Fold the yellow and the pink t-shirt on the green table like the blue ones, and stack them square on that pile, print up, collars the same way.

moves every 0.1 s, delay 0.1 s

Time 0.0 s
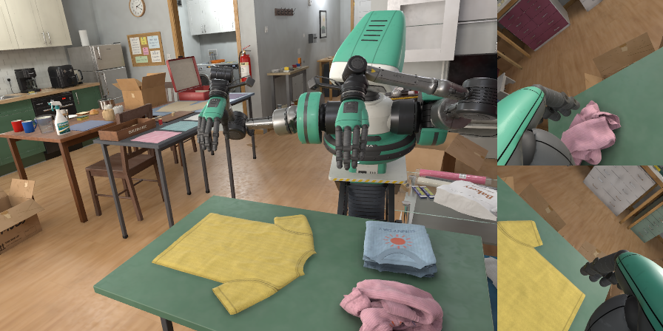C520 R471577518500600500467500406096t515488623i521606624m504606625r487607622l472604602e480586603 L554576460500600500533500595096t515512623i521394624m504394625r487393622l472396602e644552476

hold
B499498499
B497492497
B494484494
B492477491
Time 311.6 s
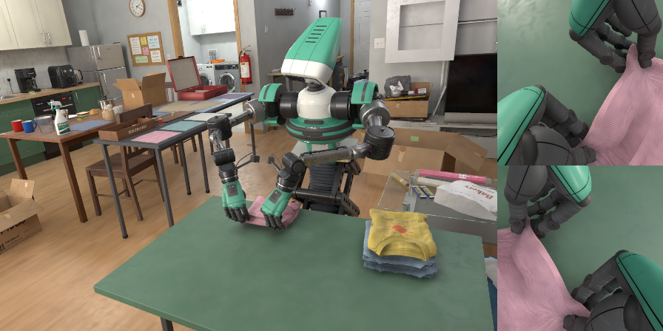C520 R484644524515595528505527404004t516534625i522554627m504553626r488547622l472549609e460587617 L511643510515595528583473549002t516463626i522446627m504447627r487453622l472451609e604593537

R500461502493500504500 L501462501493500503500e512482495
R499461501493500504500i497485494 L501462500493500504500e511484496
R499462501492500504500 L501463499492500504500e510486497
R499461500492500504500i498485494 L501461499492500504500
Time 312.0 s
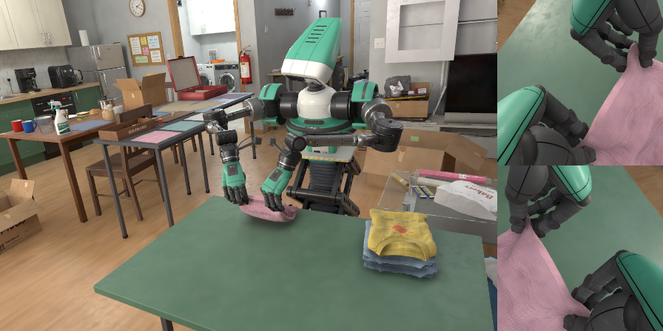C520 R484628524510598518504518402004t516535625i521554627m504553626r488547622l472549609e456581622 L511628510509598518584483552002t516463626i522445627m504447627r487453622l472451609e609586535

R499464501492500504500 L501464499492501504500
R499464499491502505500 L499464496491503505500
R498464496491504506500 L498464492491504506500
R496465493491505506500 L496465488490505506500
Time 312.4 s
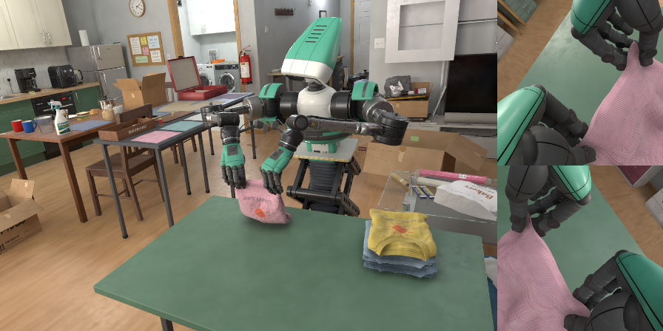C520 R484613523503600505501505400004t516535625i521554627m504553626r488547622l472549609e455576624 L510612508503600505586495551002t516463626i522445627m504447627r487453622l472451609e611581534

R496466491490506506500e500485501 L495466484490506506500
R496468490490506506500e501485500 L494468481490506506500e499488500
R495469488490506506500 L493470480491506506500
R495470487492508506500 L492470479492508506500
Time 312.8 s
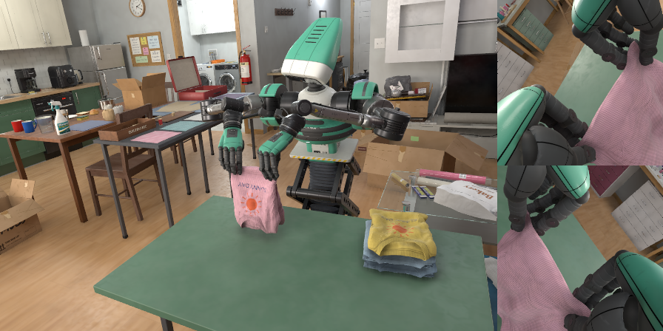C520 R482599518494599491493491401004t516535625i521555627m504554627r488547622l472549609e455570624 L507599501494599491590510543002t516462626i522445627m504447627r487453622l472451609e611577534

R495473486493509506500 L492473479493509505500
R495474485494509506500 L491474476493509506500
R494476484494510506500 L489476474493509506500
R494477482494510506500 L489477473493510506500
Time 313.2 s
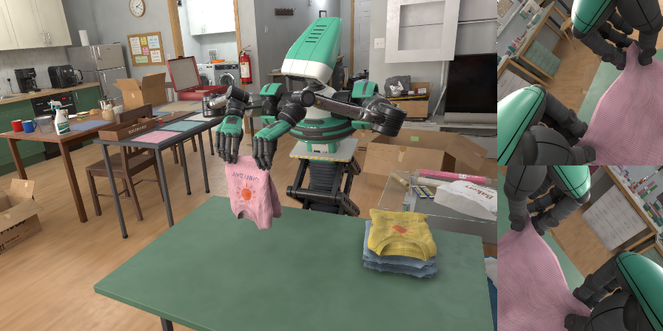C520 R480588512484597483482480404004t515535625i521555627m504554627r488547622l472549609e459566619 L503587492484597483593521530001t516462626i522445627m504447627r487453622l472451609e606575535

R494478482494509506500 L488479473494509505500
R495483486495507504500 L490484478495507504500
R496489491496505503500 L493490484496505503500
R498494495 L497495491
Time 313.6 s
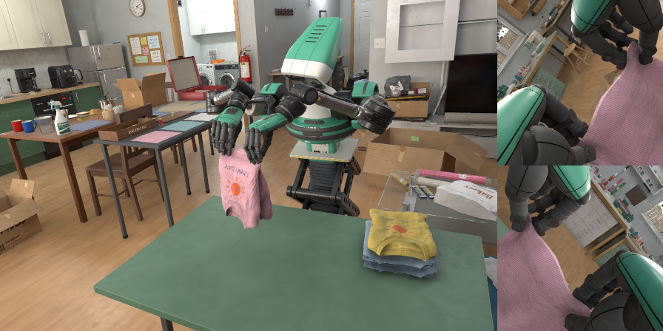C520 R477580505476595478472472408004t515535625i521555627m504554627r488547622l472549609e463563614 L497580482476595479594528517001t516462626i522444627m504447627r487453622l472451609e597572537

R500497499499501501500
hold
R499500501
hold
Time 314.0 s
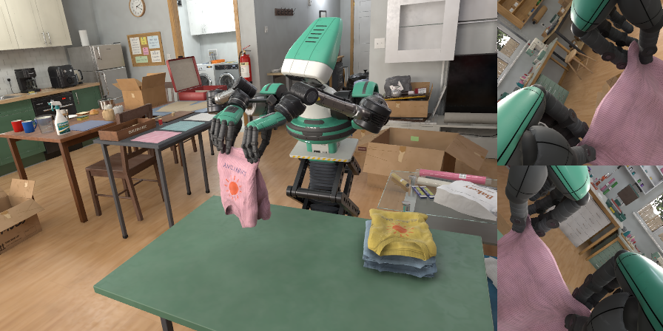C520 R477579504474594477471470409004t515535625i521555627m504554627r488547622l472549609e464563614 L497579481474594478594529516001t516462626i522444627m504447627r487453622l472451609e596571537

hold
hold
hold
hold
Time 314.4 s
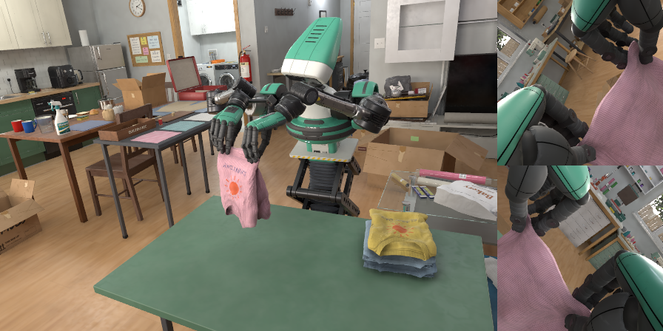C520 R477580504474594477472470409004t515535625i521555627m504554627r488547622l472549609e464563614 L497579481474594478594529516001t516462626i522444627m504447627r487453622l472451609e596572537

hold
hold
hold
hold
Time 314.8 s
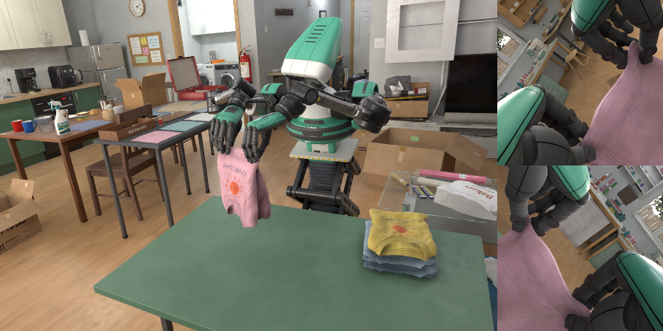C520 R477580504474594477472470409004t515535625i521555627m504554627r488547622l472549609e464563614 L497579481474594478594529516001t516462626i522444627m504447627r487453622l472451609e596572537

hold
hold
hold
B502500504
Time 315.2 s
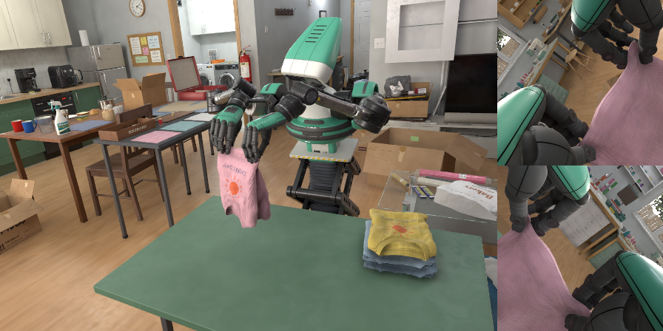C520 R477580504474594477472470409004t515535625i521555627m504554627r488547622l472549609e464563614 L497579481474594478594529516001t516462626i522444627m504447627r487453622l472451609e596572537

B506501514
B512503528
B518505541
R501501497 B524507553
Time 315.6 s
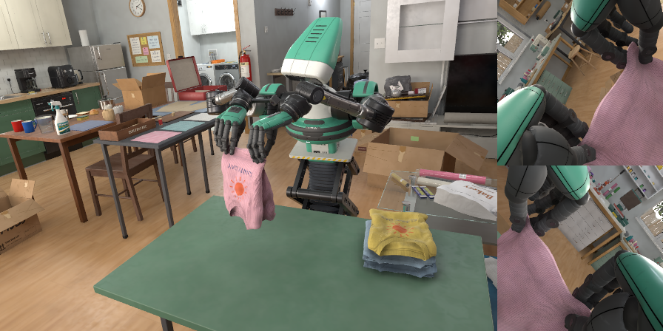C520 R484579496476594476477470408004t515535625i521555627m504554627r488547622l472549609e466563601 L505578474476594476593529521001t516462626i522444627m504447627r487453622l472451609e603571535

B528508562
B530509568
B531509572
B531509573
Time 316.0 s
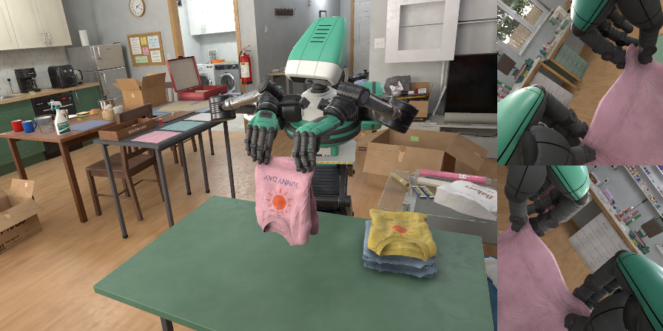C520 R512580468481594472494470405004t516536625i521555627m504554627r488547622l472549609e475563567 L537579451481594472588529538001t516462626i522444627m504447627r487453622l472451609e623572529

B531509571
B529509565
B525507557
B520505547
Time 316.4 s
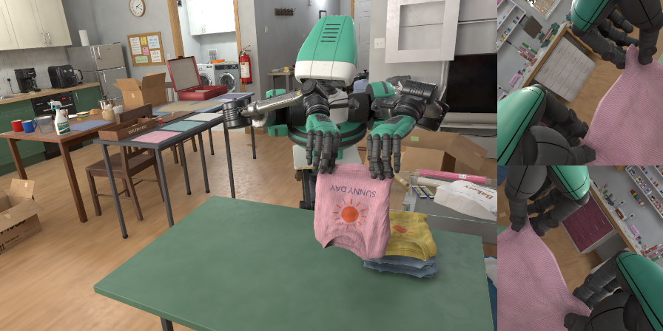C520 R549580446487594469514470405004t516536625i521555627m504554627r488547622l472549609e491563537 L577579434486594469578529555001t516462626i522444627m504447627r487453622l472451609e644572528

L500498502499500500500 B515504535
B509503521
hold
hold
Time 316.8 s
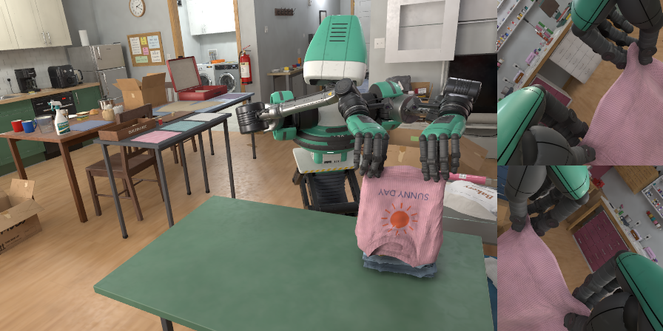C520 R566580438489594468522471407004t517536625i521555627m504554627r488547622l472549609e499563526 L595579429489594468573530562001t516462626i522444627m504447627r487453622l472451609e652572529

hold
hold
hold
R501500500 L501500500
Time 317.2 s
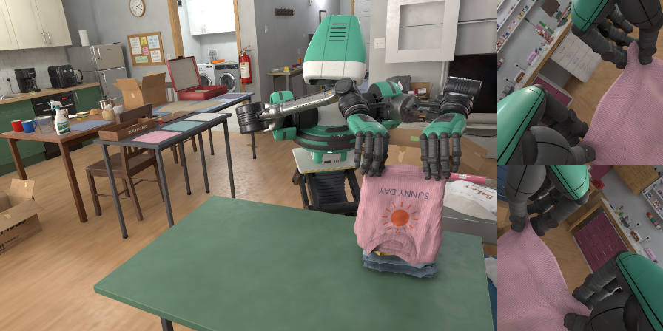C520 R565579439490594467522470407004t517536625i521555627m504554627r488547622l472549609e498563527 L594579429489594467573530561001t516462626i522444627m504447627r487453622l472451609e651572529

hold
hold
hold
hold
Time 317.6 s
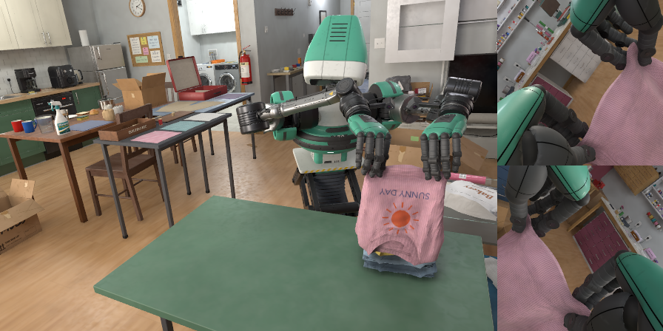C520 R566579439489594467522470407004t517536625i521555627m504554627r488547622l472549609e498563527 L594579430489594467573530561001t516462626i522445627m504447627r487453622l472451609e652572529

L501500499
hold
hold
hold
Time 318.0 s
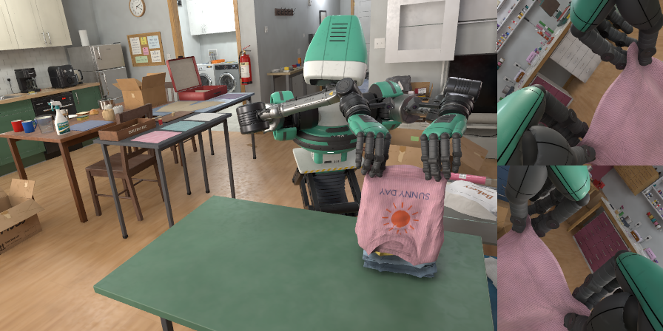C520 R566579439489594467522470407004t517536625i521555627m504554627r488547622l472549609e498563527 L594579429489594467573530561001t516462626i522444627m504447627r487453622l472451609e651572529

hold
hold
hold
R500507497499500500500 L502507497
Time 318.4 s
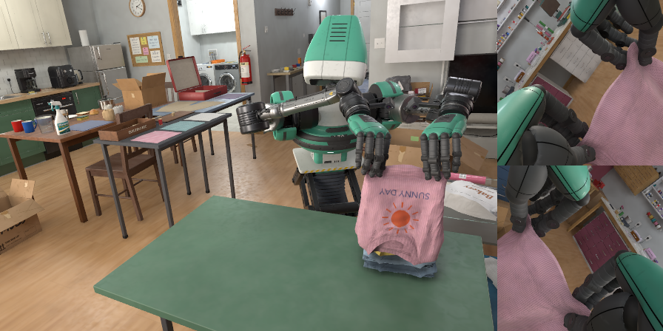C520 R566579439489594467522470407004t517536625i521555627m504554627r488547622l472549609e498563527 L594579429489594467573530561001t516462626i522444627m504447627r487453622l472451609e651572529

R502515494 L504515495499499501500
R503521494498499501500 L506521494498499501500
R504522496 L507522496497499501500
R505520503497500501500 L508520503496499501500
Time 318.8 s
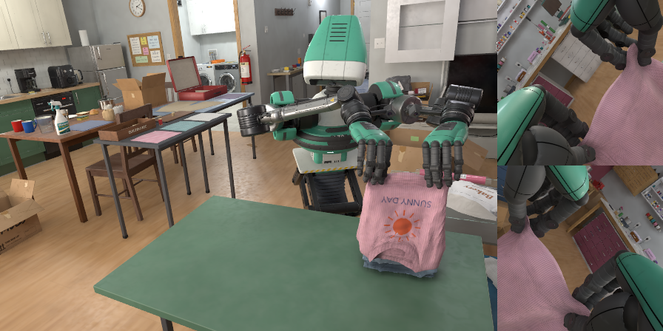C520 R567586437489593465523468408004t517536625i521555627m504554627r488547622l472549609e499566526 L596585427488593466572532561001t516462626i522444627m504447627r487453622l472451609e654577529

R507516511496500501500 L508516511496500501500
R508514521495500502500 L510513519496500501500
R509512527496500502500e491503503 L511512525496500501500
R508512527496500502500e492501503 L511513526496500501500
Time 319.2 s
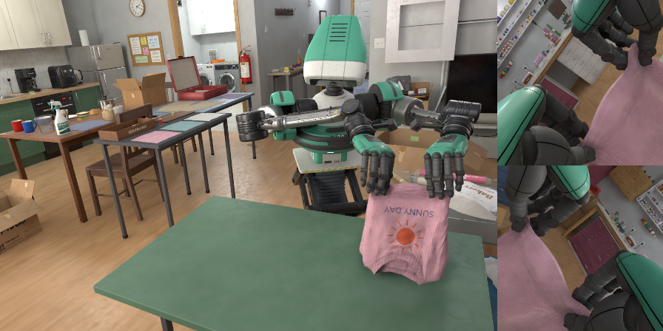C520 R570593442487591460524464410004t517536625i521555627m504554627r488547622l472549609e496569526 L599592433487591460571536560001t516462626i522444627m504447627r487453622l472451609e666584534

R507513525496500501500e494502502 L510513525496500501500
R507514524497500501500 L509513524496500501500e527510520
R506514524497500501500 L509513523496500501500e525508520
R506513523497500502500 L509513523497500502500
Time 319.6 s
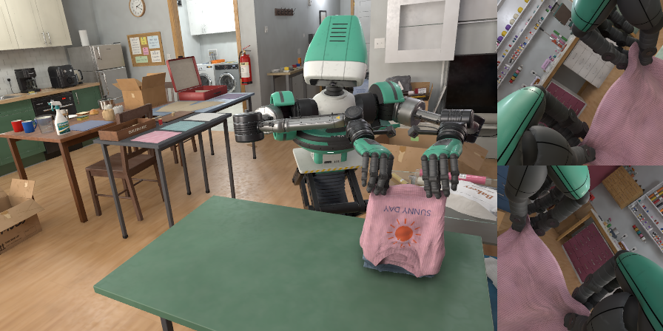C520 R574598452486588455524459412004t517536625i521555627m504554627r488547622l472549609e494570527 L602597443486588455571541557001t516462626i522444627m504447627r487453622l472451609e678589542

R507515523497500502500 L508515523497500501500
R507515523497500501500 L508514522497500501500
R506515523497500501500 L509515521497500501500
R506515522497500502500 L508515521496500501500
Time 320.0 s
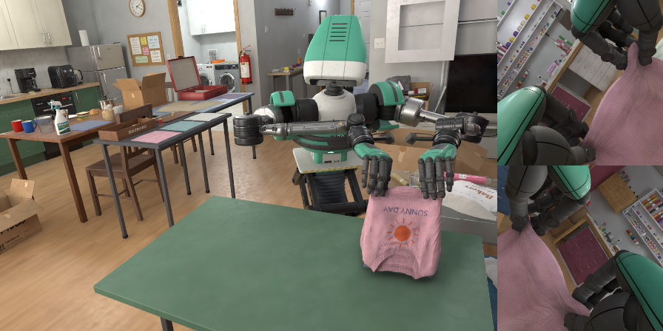C520 R577604462485585450525455414004t517536625i521555627m504554627r488547622l472549609e494573527 L605603453484585450570545555001t516462626i522444627m504447627r487453622l472451609e686593551

R507516522496500502500 L508515521496500501500
R506517522496500501500 L508516521497500501500
R506517522497500501500e507505497 L508517521497500501500
R506517522497501502500 L508517521496500501500
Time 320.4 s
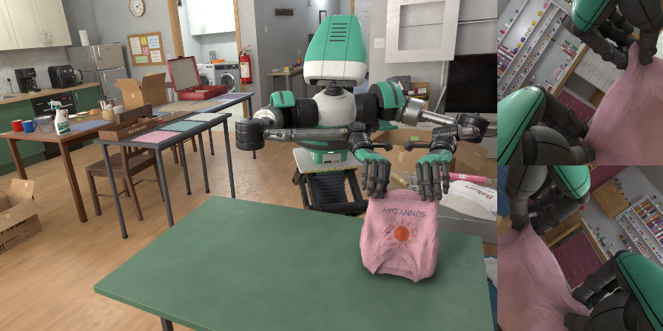C520 R579610470483582445526450417004t517536625i521555627m504554627r488547622l472549609e496576526 L608610461483582446569549553001t516462626i522444627m504447627r487453622l472451609e693596560

R506517521496501502500 L508517521496500501500
R506517521496500502500 L508517520496500501500
R506518521496500502500 L508517520496500501500
R505518521496500502500 L508518520496500501500
